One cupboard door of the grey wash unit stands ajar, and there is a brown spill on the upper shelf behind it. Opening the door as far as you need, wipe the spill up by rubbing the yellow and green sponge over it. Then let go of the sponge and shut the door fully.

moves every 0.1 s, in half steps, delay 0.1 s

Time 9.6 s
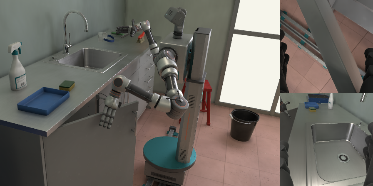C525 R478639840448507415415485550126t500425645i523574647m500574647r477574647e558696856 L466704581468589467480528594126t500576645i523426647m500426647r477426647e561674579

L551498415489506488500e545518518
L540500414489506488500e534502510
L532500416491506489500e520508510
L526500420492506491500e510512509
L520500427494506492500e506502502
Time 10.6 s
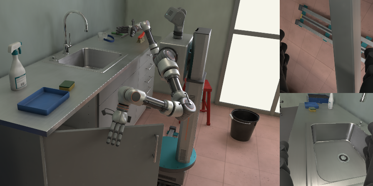C525 R478639840448507415415485550126t500425645i523574647m500574647r477574647e558696856 L482704539479589459497541591126t500576645i523426647m500426647r477426647e571678583

L502498467
L503498476499502498500
L502500486
L499502496498500499500
L500500500
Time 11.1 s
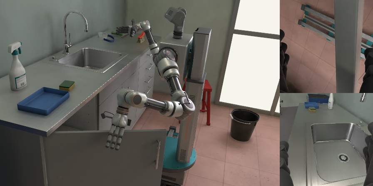C525 R478639840448507415415485550126t500425645i523574647m500574647r477574647e558696856 L483703532480589458500542591126t500576645i523426647m500426647r477426647e570677582

hold
L500496500
L499474502498500501500
L501448504
L501426504495500503500
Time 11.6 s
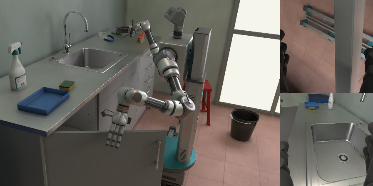C525 R478639840448507415415485550126t500425645i523574647m500574647r477574647e558696856 L483699533479588457500544590126t500576645i523426647m500426647r477426647e570676582

L498414506494500505500e487478488
L496408513498500508500e481480488
L489408522503502511500e479482487
L479428534511504518500
L472452544518506524500
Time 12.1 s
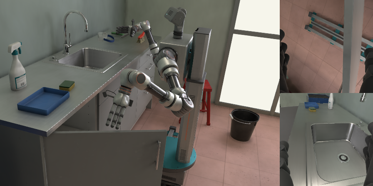C525 R478639840448507415415485550126t500425645i523574647m500574647r477574647e558696856 L481675537471586457497544590126t500576645i523426647m500426647r477426647e567670579

L469470547521506527500
L469480549521506527500
L469482549521508527500
L467482548522508530500
L467484548523508528500
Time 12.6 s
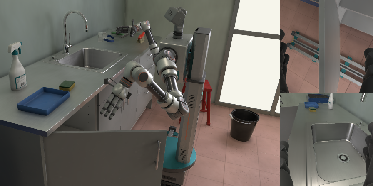C525 R478639840448507415415485550126t500425645i523574647m500574647r477574647e558696856 L472667551447582476494524597126t500576645i523426647m500426647r477426647e562676580

L469484547523508528500
L472486544522508525500
L474488538518506522500
L478490531515504519500
L484492526510504516500e485524514
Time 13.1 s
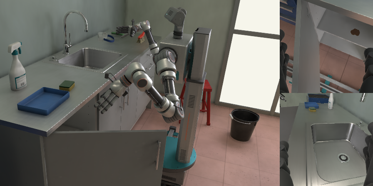C525 R478639840448507415415485550126t500425645i523574647m500574647r477574647e558696856 L463663563428569495497504600126t500576645i523426647m500426647r477426647e557684584

L492496514506504508500
hold
L500500500
hold
L497500503500498500500t500497500i500503500m500503500r500503500
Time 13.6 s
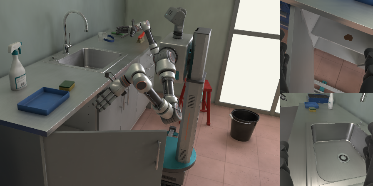C525 R478639840448507415415485550126t500425645i523574647m500574647r477574647e558696856 L462662566425566499499500600126t500576645i523426647m500426647r477426647e555687586

L485498521501490496500t500491500i500509500m500509500r500509500
L473496540504484493500t500488500i500512500m500512500r500512500
L462496557505478491500t500495501i500501500m500501500r500501500
L455496568505472489500t500488503i500504502m500504502r500504502
L450494575508470488500t500501500i500503500m500503500r500503500
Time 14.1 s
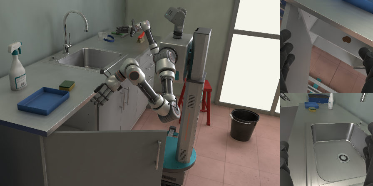C525 R478639840448507415415485550126t500425645i523574647m500574647r477574647e558696856 L455662576429570490484498599114t500566646i523434647m500434647r477434647e552684583

L447492578508468488500t500499499i500503500m500503500r500503500
L447494580508468488500t500501498i500501499m500501499r500501499
L447494580508468488500t500499500
L445492579508468486500t500487502i500506501m500506501r500506501
L445492579508468486500t500499500i500499500m500499500r500499500
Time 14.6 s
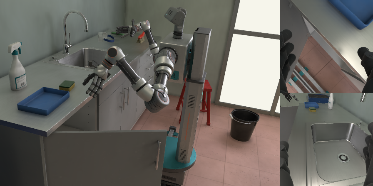C525 R478639840448507415415485550126t500425645i523574647m500574647r477574647e558696856 L440660597444579475454495589109t500564646i523437647m500437647r477437647e534665576

L447494580508468488500t500491501i500504501m500504501r500504501
L447494580508468488500t500505498i500499499m500499499r500499499
L445494579508468488500t500498500i500501500m500501500r500501500
L445494578510468488500t500492500i500504500m500504500r500504500
L447496572510468488500t500503499i500499499m500499499r500499499e415408568
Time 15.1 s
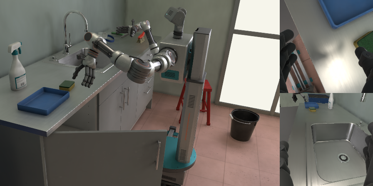C525 R478639840448507415415485550126t500425645i523574647m500574647r477574647e558696856 L426659619464587466428498569101t500559646i523440647m500440647r477440647e508626581

L447498565509468490500
L447504557509468492500
L450506550508466494500
L452510542507466496500e448462570
L456512535507468498500e457466566
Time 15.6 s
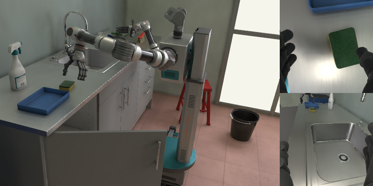C525 R478639840448507415415485550126t500425645i523574647m500574647r477574647e558696856 L412659635484592464409501542105t500562645i523439646m500439646r477439646e486607601

L460512528506470500500e463476560
L464512523506472500500
L470508518504478499500
L478508512502484501500
L488504507502490501500
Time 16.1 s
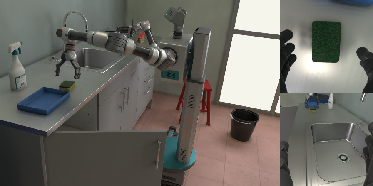C525 R478639840448507415415485550126t500425645i523574647m500574647r477574647e558696856 L402662642495594466401501517105t500562645i523439646m500439646r477439646e476602617

hold
hold
hold
L505522491t500497500i500503500m500503500r500503500
L508544486499502502500t500491500i500509500m500509500r500509500
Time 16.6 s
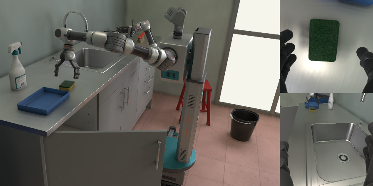C525 R478639840448507415415485550126t500425645i523574647m500574647r477574647e558696856 L401663643495594466401500514105t500562645i523439646m500439646r477439646e474602619

L506548487t500488500i500513500m500513500r500513500
L502544494i500513500m500513500r500513500
L500536500i500513500m500513500r500512500
L500528500t500496499i500512500m500512500r500512500
Lt500495499i500512500m500512500r500512500
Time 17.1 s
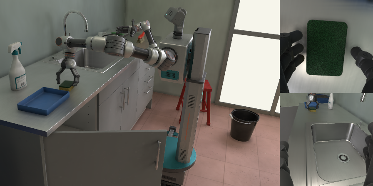C525 R478639840448507415415485550126t500425645i523574647m500574647r477574647e558696856 L402675641494594466401500515078t500551645i523456646m500456646r477455646e474606616

L500504500t500493499i500512500m500512500r500512500
Lt500491500i500510500m500510500r500511500
Lt500490500i500505500m500505500r500505500
Lt500488500i500504500m500504500r500504500
Lt500488500
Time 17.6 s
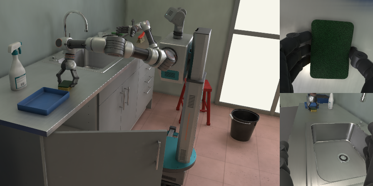C525 R478639840448507415415485550126t500425645i523574647m500574647r477574647e558696856 L402676641494594466401500515058t500543645i523468647m500468647r477468647e474607616

Lt500492500i500501500m500501500r500501500
Lt500490499i500506499m500507499r500507499
Lt500480495i500512497m500513497r500513497
Lt500471492i500517496m500518496r500518496
Lt500473492i500516496m500516496r500516496
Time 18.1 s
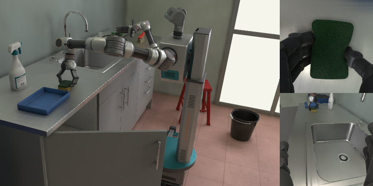C525 R478639840448507415415485550126t500425645i523574647m500574647r477574647e558696856 L402676641494594466401500515043t500533644i523474646m500473646r477473646e474607616

Lt500481495i500512498m500513498r500513498
Lt500490498i500508500m500509499r500509499
L500498500t500495500i500505501m500506500r500506500
L500488500t500497501i500503501m500505500r500505500e503484505
L500476500t500498500m500504500r500504500
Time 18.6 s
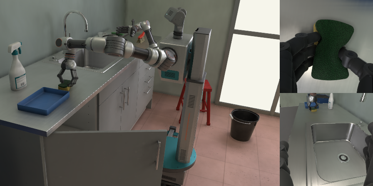C525 R478639840448507415415485550126t500425645i523574647m500574647r477574647e558696856 L402676640495594466401500515029t500526644i523481646m500479646r477479646e474607616

L500462500t500498499i500503499
L500452500t500497499i500503499m500504499r500504499
L500448500t500497499i500502499m500504499
L500454500m500503499r500504499
L500474500t500496499
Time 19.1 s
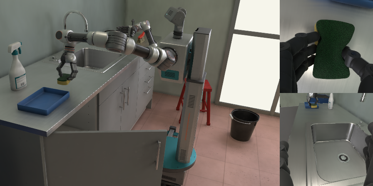C525 R478639840448507415415485550126t500425645i523574647m500574647r477574647e558696856 L402664641494594466401499515036t500532645i523480647m500479647r477478647e476601618

L500492500t500495500i500502500
Lt500495500
Lr500503500
Lt500494499r500503499
L504500493500504500500
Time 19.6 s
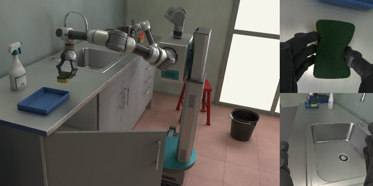C525 R478639840448507415415485550126t500425645i523574647m500574647r477574647e558696856 L402662641494594466401500515039t500535646i523479647m500478647r477478648e476600618

L513500479498512501500
L519500464497522503500
L526500456496528505500
L530500448496532505500
L532498443496534505500t500494499e558530424
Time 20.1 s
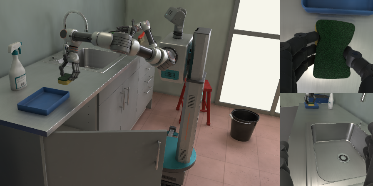C525 R478639840448507415415485550126t500425645i523574647m500574647r477574647e558696856 L407662632485593465406497533039t500535646i523479647m500478647r477478647e483600609

L532500441496534505500
L532500441496536505500
L534500441494536505500
L534500441494534505500
L532500441496534505500
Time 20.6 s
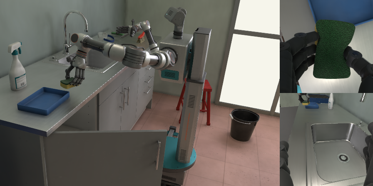C525 R478639840448507415415485550126t500425645i523574647m500574647r477574647e558696856 L416662616469590470423495563040t500535646i523479647m500478647r477478647e500612588

L532502443496536505500
L532502443494536505500
L532502441494536505500
L532500441494536505500e539626495
L532500441494534505500e539600501
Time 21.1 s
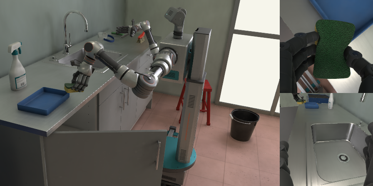C525 R478639840448507415415485550126t500425645i523574647m500574647r477574647e558696856 L424662600455587481450493586040t500536646i523479647m500478647r477478647e515645577

L533502439494534507500
L533502439494534507500
L531502438494534505500
L531500440494536505500
L532500441494536505500
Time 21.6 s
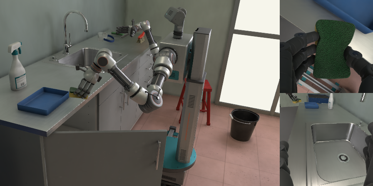C525 R478639840448507415415485550126t500425645i523574647m500574647r477574647e558696856 L433662583446584494482495598040t500536646i523479647m500478647r477478647e525668579

L532502441494536505500
L531514447494534505500
L532540457495532503500e537524503
L528566475494526498500e549526502
L521586500495514496500
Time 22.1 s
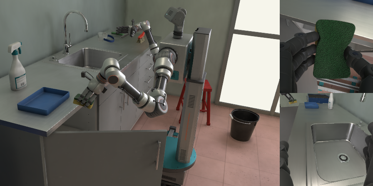C525 R478639840448507415415485550126t500425645i523574647m500574647r477574647e558696856 L442668570443582509514499599040t500536646i523479647m500478647r477478647e533676580

L515596519497504495500
L510600528498500493500
L510600530500500492500
L510600530500498492500
L508600530500498494500e529544530
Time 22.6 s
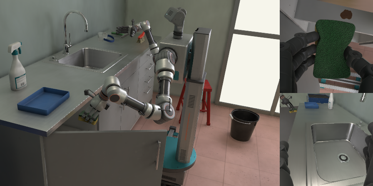C525 R478639840448507415415485550126t500425645i523574647m500574647r477574647e558696856 L446696576448585510518500598040t500536646i523479647m500478647r477478647e544687585

L508600530498500493500e526542531
L510598530498500493500e524538530
L512598531500498494500e524536530
L510600530500498494500e522532530
L510600530498498493500e519530529
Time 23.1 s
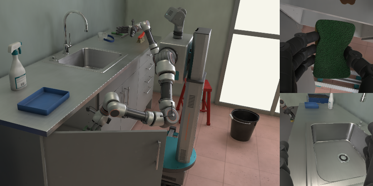C525 R478639840448507415415485550126t500425645i523574647m500574647r477574647e558696856 L449724584454588508517500599040t500536646i523479647m500478647r477478647e552698593

L507600531498498493500e514530529
L503598532500498494500e506530529
L492596533500498494500e493528529
L479592535500500494500e479528529
L457580537499500496500e458526527
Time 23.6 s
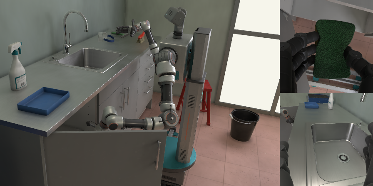C525 R478639840448507415415485550126t500425645i523574647m500574647r477574647e558696856 L448751593460591506515500599040t500536646i523479647m500478647r477478647e554707602

L434562539e436522525
L418542538499498498500e418514523
L408530535499500498500e405506524
L404524534499500496500e398500528
L405522532498500491500e391494530
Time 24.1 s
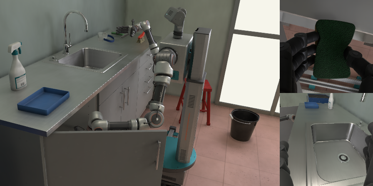C525 R478639840448507415415485550126t500425645i523574647m500574647r477574647e558696856 L428766604463593506515500599040t500536646i523479647m500478647r477478647e535712609

L410520527497500491500e393484530
L420518524497500489500e401472523
L435516520499500489500e413462511
L450512514498500493500e433464507
L467508507499500496500e454472507
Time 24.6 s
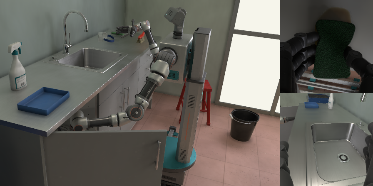C525 R478639840448507415415485550126t500425645i523574647m500574647r477574647e558696856 L406771611473596504516500599040t500536646i523479647m500478647r477478647e506706615

L485504502e480488502
Le498498499
hold
hold
L494502486
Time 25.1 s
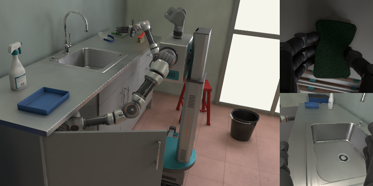C525 R478639840448507415415485550126t500425645i523574647m500574647r477574647e558696856 L403772611474597504516500599040t500536646i523479647m500478647r477478647e500702616

L483504453
L475508444
L477510472
L483508514
L492508556
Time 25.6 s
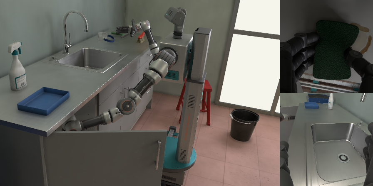C525 R478639840448507415415485550126t500425645i523574647m500574647r477574647e558696856 L398773603474597505516499599040t500536646i523479647m500478647r477478647e493696617

L496508582
L500508592
L500508577
L495508544
L487508502
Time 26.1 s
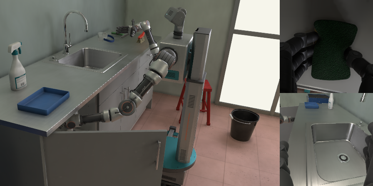C525 R478639840448507415415485550126t500425645i523574647m500574647r477574647e558696856 L397774622474596504515500599040t500535645i523478647m500478647r477478647e494701622

L479508458
L476508428m500503500
L475508417498498499500
L483510432
L498508464
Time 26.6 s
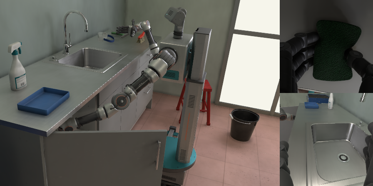C525 R478639840448507415415485550126t500425645i523574647m500574647r477574647e558696856 L391774608474597504515500599040t500536645i523479647m500479647r477480646e484692623

L517508499
L537510536
L554510564
L560512579
L552512564502502499500i500503499
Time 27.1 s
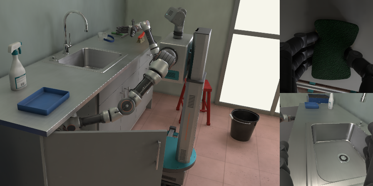C525 R478639840448507415415485550126t500425645i523574647m500574647r477574647e558696856 L399774614473596502514502599040t500536645i523478647m500478648r477478647e493698618

L538512532
L521512492
L500512452
L491510441
L493510467
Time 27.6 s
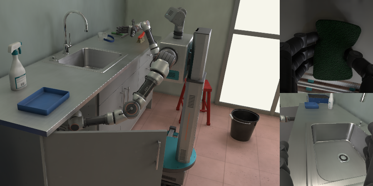C525 R478639840448507415415485550126t500425645i523574647m500574647r477574647e558696856 L403774614474596504515500599040t500536645i523479647m500478647r477481646e501701614

L499510489
hold
hold
L521494494
L544478486499500502500e557510463
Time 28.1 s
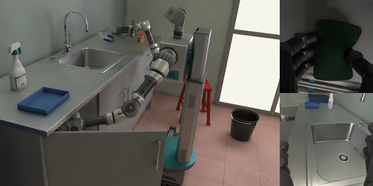C525 R478639840448507415415485550126t500425645i523574647m500574647r477574647e558696856 L403774611474596504515500599040t500536645i523479647m500478647r477480646e499699614

L566474480502500509500e589512447
L584474479502500513500e610508441
L593476476502500513500e618498441
L597480471503502511500e618490448
L597478469502502507500e611482456
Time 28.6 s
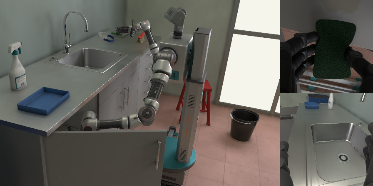C525 R478639840448507415415485550126t500425645i523574647m500574647r477574647e558696856 L424767605465594504515501599041t500536645i523478647m500478648r477478647e524701600

L597474469503500505500e603478462
L592464473503504503500e597472469
L583450481503508505500e591468475
L566430497502512507500e581468481
L549416511505516510500
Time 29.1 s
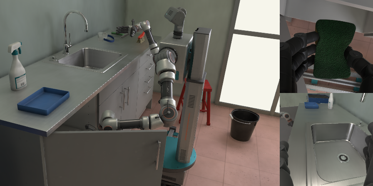C525 R478639840448507415415485550126t500425645i523574647m500574647r477574647e558696856 L448756598460591508519500598041t500536645i523479647m500478648r477478647e552694590

L534408521507520512500
L522404525507520512500
L514404529507520512500
L512404531507522512500e520488498
L512404531506522514500
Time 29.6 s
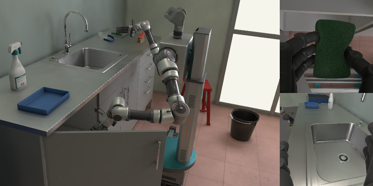C525 R478639840448507415415485550126t500425645i523574647m500574647r477574647e558696856 L456730604451585520537499593041t500536645i523479647m500478648r477478647e566687587

L510406530506522514500
L508412528507520512500
L507422525505518510500
L506436521503514509500
L506452514504510507500
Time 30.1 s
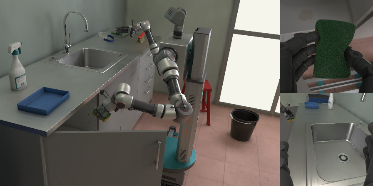C525 R478639840448507415415485550126t500425645i523574647m500574647r477574647e558696856 L458705612447578533553500585041t500536645i523479647m500478648r477478647e569684586

L503474509503506503500
hold
hold
hold
L500474500
